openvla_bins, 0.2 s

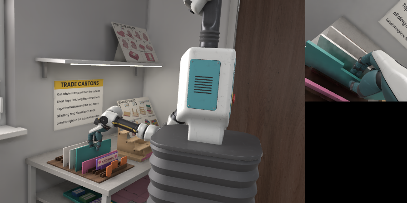R -302 243 1469, -6 99 14, -84 -13 53, 14, tips 15 32 124, 24 62 125, 6 62 125, -10 40 66, -22 39 60. Base. Camera 575, 6 -99 -15

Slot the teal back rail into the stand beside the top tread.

128 129 128 128 128 128 39 128 128 128 128 128 128 128 128 128 128 128 128 128 128 128 128 128 128
